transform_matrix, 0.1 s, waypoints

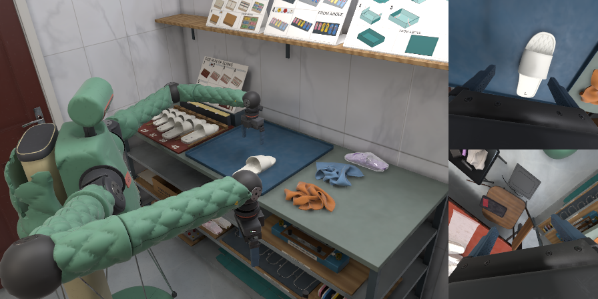R 491 -554 274, 0 0 -100, 0 100 0, 110. L 763 296 151, -1 0 -100, 50 -87 -1, 110. Base. Camera 296 -1325 1043, 17 86 -49, 97 -23 -8
right matrix: -1.000 0.001 -0.003 0.491 0.001 1.000 0.001 -0.554 0.003 0.001 -1.000 0.274; gripper: 0.110
left matrix: 0.867 0.498 -0.006 0.763 0.498 -0.867 0.004 0.296 -0.003 -0.006 -1.000 0.151; gripper: 0.110
base: 0.000 0.000 0.000

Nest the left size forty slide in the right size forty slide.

right matrix: -1.000 0.001 -0.001 0.491 0.001 1.000 0.001 -0.554 0.001 0.001 -1.000 0.274
left matrix: 0.867 0.499 -0.001 0.784 0.499 -0.867 0.003 0.258 0.001 -0.003 -1.000 0.121
